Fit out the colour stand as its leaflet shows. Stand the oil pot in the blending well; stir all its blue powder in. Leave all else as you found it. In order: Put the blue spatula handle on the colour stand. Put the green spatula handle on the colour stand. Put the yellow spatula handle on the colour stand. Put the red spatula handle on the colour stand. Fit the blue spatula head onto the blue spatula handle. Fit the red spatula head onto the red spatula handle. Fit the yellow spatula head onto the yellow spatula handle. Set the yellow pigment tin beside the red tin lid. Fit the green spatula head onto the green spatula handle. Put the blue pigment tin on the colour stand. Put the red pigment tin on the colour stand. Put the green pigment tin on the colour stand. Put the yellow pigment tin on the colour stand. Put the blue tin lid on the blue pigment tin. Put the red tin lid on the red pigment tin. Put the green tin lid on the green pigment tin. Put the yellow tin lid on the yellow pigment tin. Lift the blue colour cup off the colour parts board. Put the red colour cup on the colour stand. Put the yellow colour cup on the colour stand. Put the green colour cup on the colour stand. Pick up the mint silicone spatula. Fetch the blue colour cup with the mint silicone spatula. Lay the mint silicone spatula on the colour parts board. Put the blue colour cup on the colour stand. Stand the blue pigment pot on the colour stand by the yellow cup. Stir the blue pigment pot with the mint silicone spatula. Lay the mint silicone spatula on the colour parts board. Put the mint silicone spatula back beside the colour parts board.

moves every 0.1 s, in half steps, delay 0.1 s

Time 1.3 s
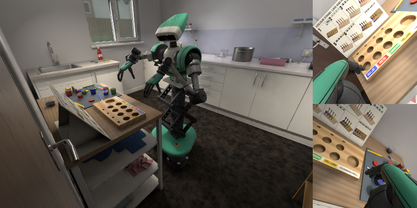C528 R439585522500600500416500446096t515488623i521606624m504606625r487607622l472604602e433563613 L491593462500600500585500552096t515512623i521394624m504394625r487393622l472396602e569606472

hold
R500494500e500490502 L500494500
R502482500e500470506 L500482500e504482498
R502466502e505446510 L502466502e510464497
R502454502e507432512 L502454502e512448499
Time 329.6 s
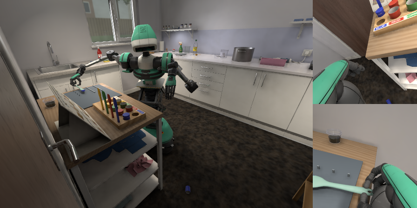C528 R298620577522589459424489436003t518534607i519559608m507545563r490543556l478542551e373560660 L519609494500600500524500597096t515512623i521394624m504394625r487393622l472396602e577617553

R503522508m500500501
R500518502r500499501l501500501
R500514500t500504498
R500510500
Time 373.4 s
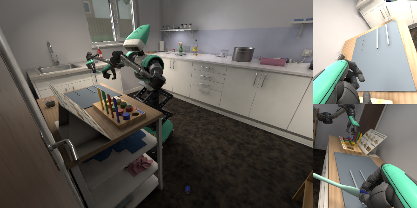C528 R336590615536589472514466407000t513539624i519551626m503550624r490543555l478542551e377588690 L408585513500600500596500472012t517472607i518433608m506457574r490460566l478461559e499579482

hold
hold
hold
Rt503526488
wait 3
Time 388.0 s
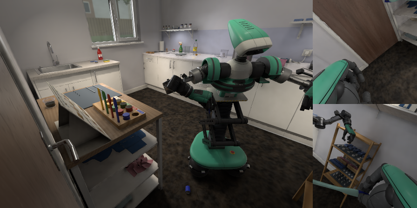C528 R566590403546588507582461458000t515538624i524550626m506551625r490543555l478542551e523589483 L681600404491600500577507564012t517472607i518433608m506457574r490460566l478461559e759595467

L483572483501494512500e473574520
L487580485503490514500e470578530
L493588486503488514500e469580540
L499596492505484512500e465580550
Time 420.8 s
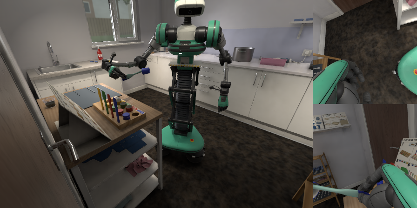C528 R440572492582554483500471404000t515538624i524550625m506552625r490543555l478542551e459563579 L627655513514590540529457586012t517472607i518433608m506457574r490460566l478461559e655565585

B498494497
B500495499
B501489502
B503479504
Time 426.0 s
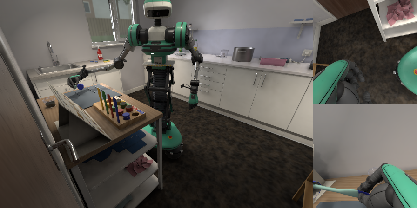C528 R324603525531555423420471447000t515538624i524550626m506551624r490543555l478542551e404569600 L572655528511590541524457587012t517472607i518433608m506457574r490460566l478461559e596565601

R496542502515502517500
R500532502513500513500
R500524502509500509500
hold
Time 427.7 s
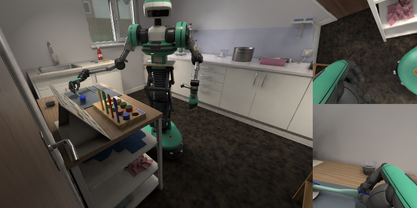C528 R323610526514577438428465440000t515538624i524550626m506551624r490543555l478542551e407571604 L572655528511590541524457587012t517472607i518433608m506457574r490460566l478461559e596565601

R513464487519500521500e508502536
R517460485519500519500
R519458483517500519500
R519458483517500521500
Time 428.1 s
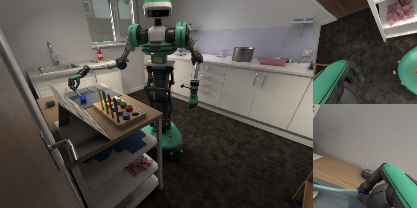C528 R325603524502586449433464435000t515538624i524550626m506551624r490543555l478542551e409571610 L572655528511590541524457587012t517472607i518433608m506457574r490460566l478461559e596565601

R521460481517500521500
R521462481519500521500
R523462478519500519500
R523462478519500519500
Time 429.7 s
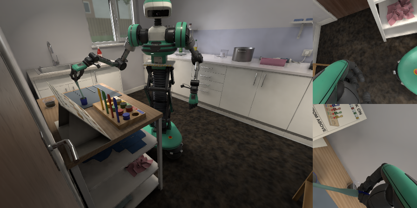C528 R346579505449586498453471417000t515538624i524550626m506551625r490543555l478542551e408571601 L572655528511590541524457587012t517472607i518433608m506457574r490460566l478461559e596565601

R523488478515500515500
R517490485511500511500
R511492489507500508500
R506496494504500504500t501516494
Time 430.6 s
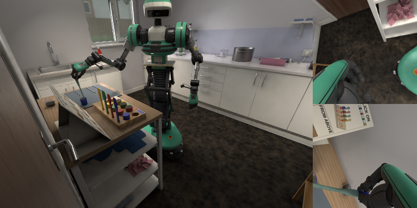C528 R349576501442581506455474414000t515538624i524550626m506551625r490543555l478542551e407571597 L572655528511590541524457587012t517472607i518433608m506457574r490460566l478461559e596565601

R496468504
R494444506
R495438512500496500500
R514462525496480496500
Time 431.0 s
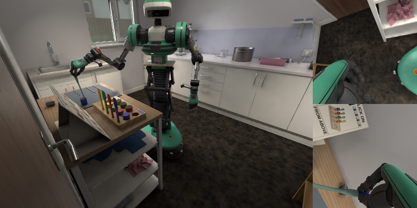C528 R348567503442581505456474414000t515538624i524550626m506552625r490543555l478542551e404569596 L572655528511590541524457587012t517472607i518433608m506457574r490460566l478461559e596565601

R537498540493464490500
R549518545491454489500
R549522543491450487500
R546524535493448484500
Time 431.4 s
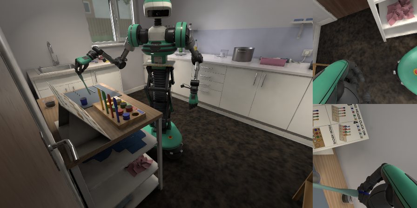C528 R357568510449584485480472406000t515538624i524550626m506552625r490543555l478542551e407569613 L572655528511590541524457587012t517472607i518433608m506457574r490460566l478461559e596565601

R544526529493450484500
R542526527495450482500
R540528525497450482500
R536526524497450482500
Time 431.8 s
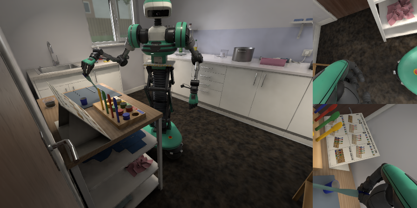C528 R366574515466588467510469406000t515538624i524550626m506552625r490543555l478542551e407565627 L572655528511590541524457587012t517472607i518433608m506457574r490460566l478461559e596565601

R534528522499450480500
R531528520501450480500
R529528516503450480500
R523528511503450480500
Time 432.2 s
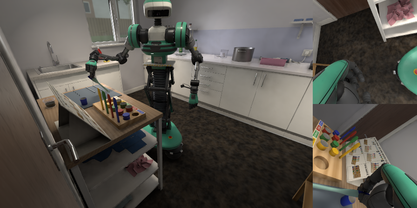C528 R373579519490591460537466414000t515538624i524550626m506552625r490543555l478542551e405562629 L572655528511590541524457587012t517472607i518433608m506457574r490460566l478461559e596565601

R520530507505450480500
R514532503509450481500
R510534499513452481500
R506534496517454483500
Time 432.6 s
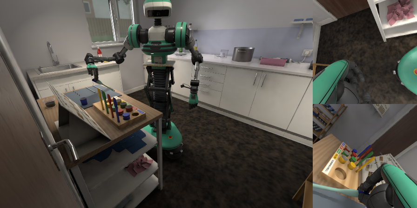C528 R378586520516593465560463429000t515538624i524550626m506552625r490543555l478542551e397559620 L572655528511590541524457587012t517472607i518433608m506457574r490460566l478461559e596565601

R506538494523456484500
R505540492532460492500
R505542490536464498500
R505542490538466503500
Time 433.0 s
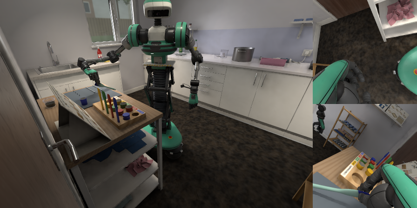C528 R380594519529595491576471442000t515538624i524550625m506552625r490543555l478542551e389553604 L572655528511590541524457587012t517472607i518433608m506457574r490460566l478461559e596565601

R507542489539468509500
R507542488539468515500
R507542486537470520500
R507542484536470524500
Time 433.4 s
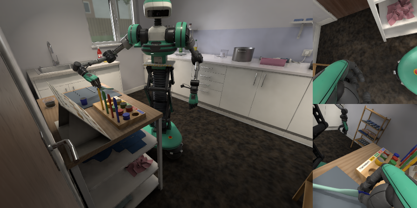C528 R381603518519596522590492457000t515538624i524550625m506552625r490543555l478542551e389550586 L572655528511590541524457587012t517472607i518433608m506457574r490460566l478461559e596565601

R507540486534470526500
R505534488528472526500
R505528490522478523500
R503522492515484517500
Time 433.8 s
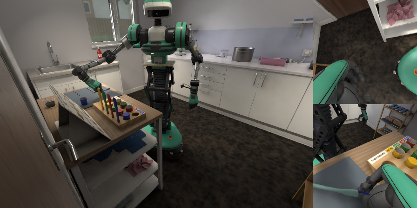C528 R381610516497590543596515475000t515538624i524550626m506552625r490543555l478542551e393549571 L572655527511590541524457587012t517472607i518433608m506457574r490460566l478461559e596565601

R502516494511488513500
R500508496505492508500
hold
hold
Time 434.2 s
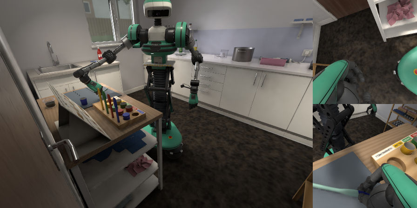C528 R381612516489588546596522482000t515538624i524550626m506552625r490543555l478542551e395548568 L572655527511590541524457587012t517472607i518433608m506457574r490460566l478461559e596565601

hold
hold
R502502500502500502500
R502506500504500504500
R502510498506500504500
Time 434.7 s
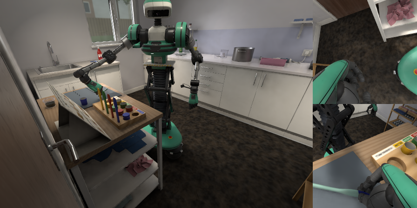C528 R381613516488587547596523482000t515538624i524550626m506552625r490543555l478542551e395549567 L572655528511590541524457587012t517472607i518433608m506457574r490460566l478461559e596565601

R500512498506502504500
R500512500506502506500
R500512500506500506500
R502512500504500504500
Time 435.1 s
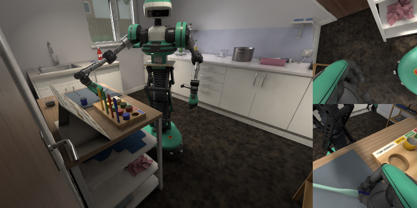C528 R381615516485585551595527483000t515538624i524550626m506552625r490543555l478542551e397548564 L572655528511590541524457587012t517472607i518433608m506457574r490460566l478461559e596565601

R502512500
R500512500500500502500
R500512500
R500512500
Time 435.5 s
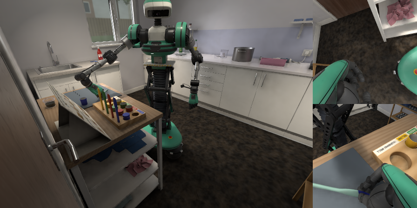C528 R381618516484584552594528483000t515538624i524550626m506552625r490543555l478542551e398549563 L572655528511590541524457587012t517472607i518433608m506457574r490460566l478461559e596565601

R500512500
R500512498
R500510498
R500498500
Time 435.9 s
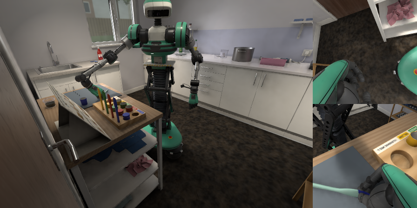C528 R382620515484584552594528483000t516538624i524551626m506551624r490543555l478542551e399548561 L572655528511590541524457587012t517472607i518433608m506457574r490460566l478461559e596565601

hold
hold
R498500500
hold
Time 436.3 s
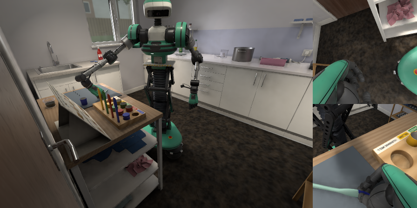C528 R381619516484584552594528483000t515538624i524551626m506552625r490543555l478542551e399549562 L572655527511590541524457587012t517472607i518433608m506457574r490460566l478461559e596565601

hold
hold
Re492488497
Re486482497
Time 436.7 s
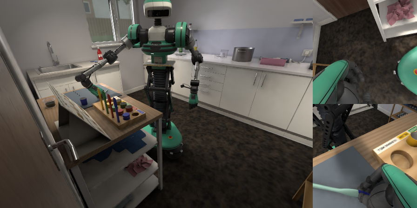C528 R381619516484584552594528483000t515538624i524550626m506552625r490543555l478542551e398548562 L572655528511590541524457587012t517472607i518433608m506457574r490460566l478461559e596565601

Re484478497
Re486480497
Re488478497
Re488480495
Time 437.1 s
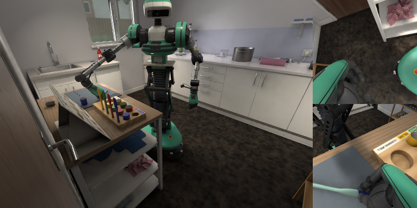C528 R381619516484584552594529483000t515538624i524550626m506552625r490543555l478542551e396544562 L572655528511590541524457587012t517472607i518433608m506457574r490460566l478461559e596565601

Re490480495
Ri498494498m500494498e491480493
Re491478493
Re493478490
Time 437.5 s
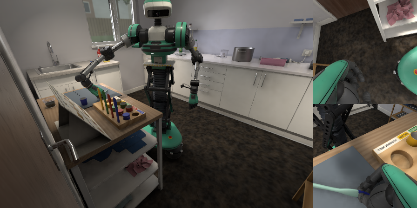C528 R381619516484584552594529483000t515538624i524551626m506552625r490543555l478542551e394539561 L572655528511590541524457587012t517472607i518433608m506457574r490460566l478461559e596564601

R500500500e495480490
Re497480490
R500500500500502498500t501510497i499496499m500496498
R502498500500500496500t500502500i500499500m500499500
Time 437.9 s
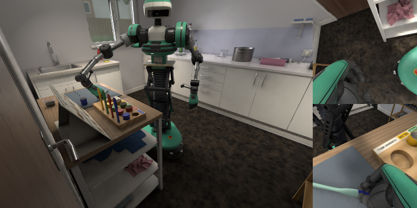C528 R381619516484584552594528483000t515538624i524551626m506552625r490543555l478542551e393536559 L572655528511590541524457587012t517472607i518433608m506457574r490460566l478461559e596565601

R502498500500500494500t500499500i500501500m500501500
R504498500499500492500t500499500i500502500m500502500
R504498500499500492500t500498499i500502500m500502499
R504496500500500494500t500498499i500503500m500503499
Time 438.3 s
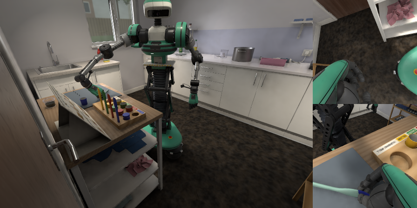C528 R382619515488585552596524483002t515536624i524553626m506553625r490543555l478542551e395537558 L572655528511590541524457587012t517472607i518433608m506457574r490460566l478461559e596565601

R502496500500500494500t500492500i499510500m500509500r500498502l500499502
R502496500500498494500t500487501i500516501m500514501r500499504l500499503
R504498498499498492500t500483501i500516500m500517501r500498507l501498506
R504498498501500492500t500481500i500518499m500518500r500499506l501499504
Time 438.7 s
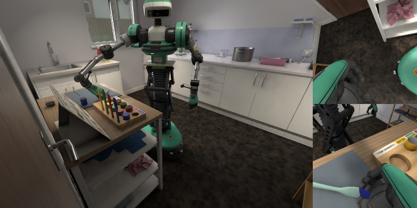C528 R383618515492585551597519483027t515524624i523567627m506567626r490541559l478541554e396537556 L572655528511590541524457587012t517472607i518433608m506457574r490460566l478461559e596565601

R504500500502500494500t500483500i500516499m500517500r500499503
R504500500500500494500t500490500r500500502l500500502
R504500500500500494500t500497500r500500502
R502500500499500492500
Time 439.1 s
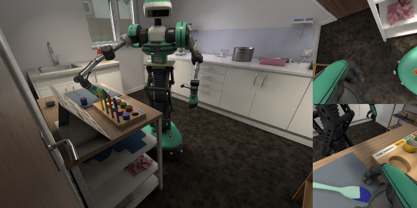C528 R384619515496586552598515483059t515509624i523583626m506583626r490540564l478540557e400539553 L572655528511590541524457587012t517472607i518433608m506457574r490460566l478461559e596565601

R504498500500500494500r500500502l500500502
R506498500500498494500r500500502
R504494502500498494500
R502488500l501499501e492494503
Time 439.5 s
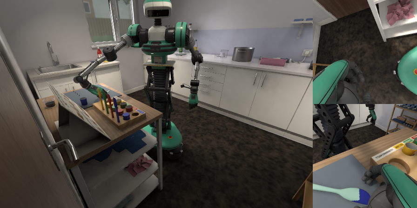C528 R385618515500586551598510484058t515510624i523583626m506583626r490540566l478540559e404541550 L572655528511590541524457587012t517472607i518433608m506457574r490460566l478461559e596565601

R498476498
R498464500
R498452500
R500444502
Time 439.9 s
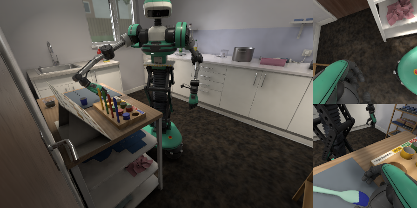C528 R384612515500586551598510484058t515510624i523583626m506583626r490540566l479539560e395535556 L572655528511590541524457587012t517472607i518433608m506457574r490460566l478461559e596565601

R500444502
R500452502
R500466500
R502482500
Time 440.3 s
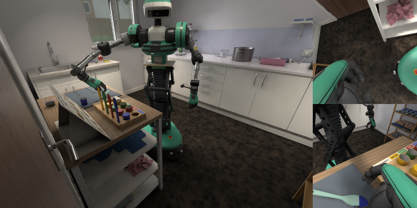C528 R384602515500586551598510484058t515510624i523583626m506583626r490540566l479539560e389530562 L572655528511590541524457587012t517472607i518433608m506457574r490460566l478461559e596565601

R500492500
R500496498
hold
hold
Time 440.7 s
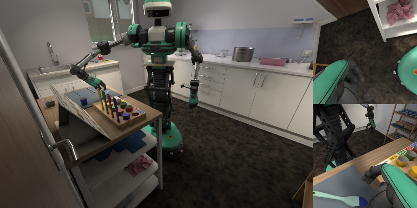C528 R384601515500586551598509484058t515510624i523583626m506583626r490540566l479539560e389529562 L572655528511590541524457587012t517472607i518433608m506457574r490460566l478461559e596565601

hold
R494494496496508502500
R485486489490518505500
R472484478485530509500
R464490470481536511500e479482523
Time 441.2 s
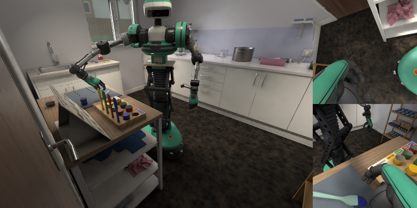C528 R383599513502588548596511476058t515510624i523583626m506583626r490540566l479539560e387528565 L572655527511590541524457587012t517472607i518433608m506457574r490460566l478461559e596565601

R455494463477542512500
R451496461475546514500
R451498459473546514500
R451502459473546514500
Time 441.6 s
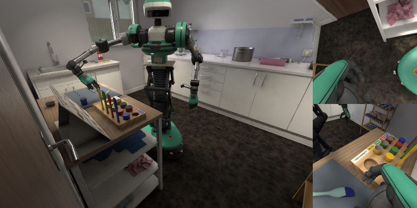C528 R374599505506595532584513447058t515510624i523583626m506583626r490540566l479539560e383525571 L572655527511590541524457587012t517472607i518433608m506457574r490460566l478461559e596565601

R451504459473546514500
R451506461473548514500
R455506461475544514500
R462510464477540514500
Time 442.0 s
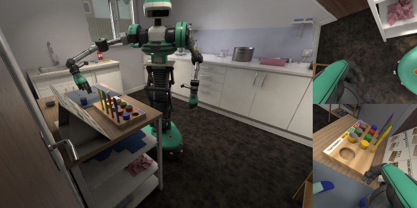C528 R364600496505599512561507421058t515510624i523583626m506583626r490540566l479539560e380525578 L572655528511590541524457587012t517472607i518433608m506457574r490460566l478461559e596565601

R472512474483530509500
R479514483488520507500
R489512491494510504500
R494506494496504502500
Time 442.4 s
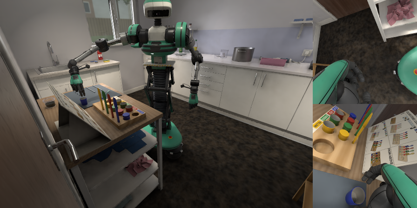C528 R359602490501600502545501411058t515510624i523583626m506583626r490540566l479539560e380526580 L572655528511590541524457587012t517472607i518433608m506457574r490460566l478461559e596565601

R498504498
hold
hold
hold
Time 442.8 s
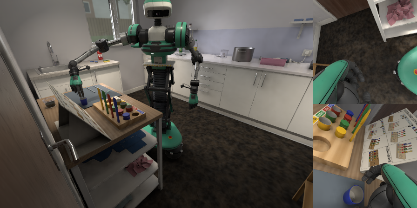C528 R358603490500600500544500410058t515510624i523583626m506583626r490540566l479539560e380526580 L572655528511590541524457587012t517472607i518433608m506457574r490460566l478461559e596565601

hold
R502512496500502500500
R502526494
R502538494
R500538498498500502500e507512486
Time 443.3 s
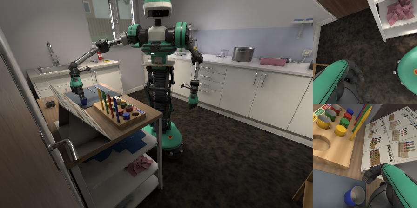C528 R358607489500600500543500410058t515510624i523583626m506583626r490540566l479539560e381529578 L572655528511590541524457587012t517472607i518433608m506457574r490460566l478461559e596565601

R500534500
R500522500t500503500i500498500m500497500
R500516500t500509500i500492500m500491500
R500508500t500512500i500488500m500488500
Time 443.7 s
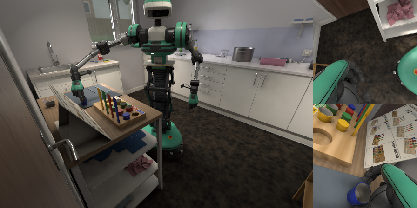C528 R359613489500600500543500410053t515513624i523581626m506581626r490540566l479539560e382531576 L572655528511590541524457587012t517472607i518433608m506457574r490460566l478461559e596565601

Rt500511500i500488500m500487500
Rt500509500i500494500m500494500
Rt500502499i500499499m500499499
Rt501508498i500497499m500498498r500500498l500501498
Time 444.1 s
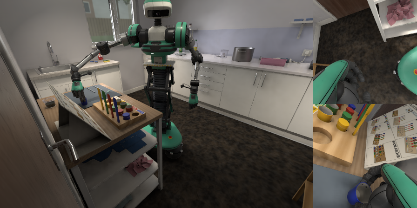C528 R359613489500600500543500410040t515518625i524573626m506573626r490540566l479539560e382531576 L572655528511590541524457587012t517472607i518433608m506457574r490460566l478461559e596565601

Rt501513497i499494498m500494497r500500497l501500497
Rt501514498i499493499
R500500500t501514498i499492499m500492498r500500497l501500497
Rr500500497
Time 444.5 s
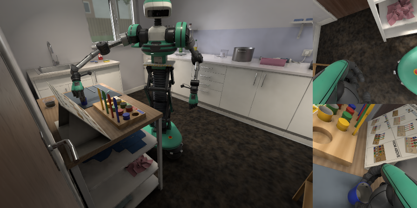C528 R358613489499600500543500410038t515519624i524573625m507573625r490540563l479539557e382531576 L572655528511590541524457587012t517472607i518433608m506457574r490460566l478461559e596565601

Rl500500497
R502488500r500500497l500500498
R504468502500502500500
R516446503500504500500t501515497r500501497l500501498
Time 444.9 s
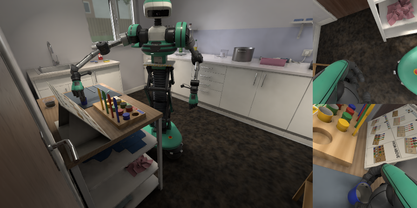C528 R359611489499600500543500410038t515519624i524572626m507572625r490540560l479539554e381529578 L572655527511590541524457587012t517472607i518433608m506457574r490460566l478461559e596565601

R540430505500508498500
R569434508500510498500
R595454512500510500500r499501498l500501498
R611474507500510500500
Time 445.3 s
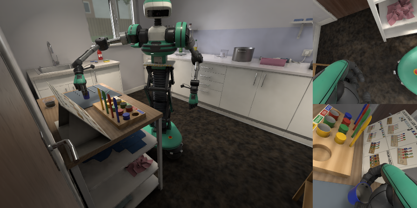C528 R371599490499600500537500407038t515519624i524572626m507572625r490541558l479540552e377521589 L572655528511590541524457587012t517472607i518433608m506457574r490460566l478461559e596565601

R618486498500510498500e495480520
R617490486502510498500r500502499l500501499e498482498
R617490474502510498500
R614492464500510498500
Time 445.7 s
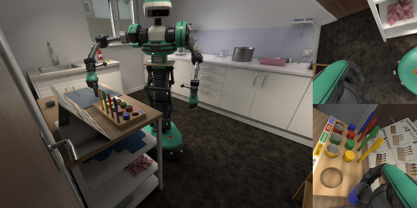C528 R394596489499600500531500405038t515519624i524572626m507573625r490542556l478542551e376518590 L572655528511590541524457587012t517472607i518433608m506457574r490460566l478461559e596565601

R612488459500510500500
R609490455500510500500
R607490451500510500500
R605490447500512500500
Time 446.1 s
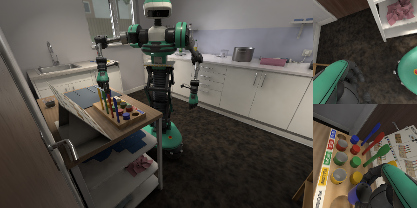C528 R416594480500600500525500403038t515519624i524572626m507573625r490543556l478542550e379520579 L572655528511590541524457587012t517472607i518433608m506457574r490460566l478461559e596565601

R604490441500512500500
R600490437500510500500e542510413
R598490433500510500500e548508415
R591488428498510500500e558508412
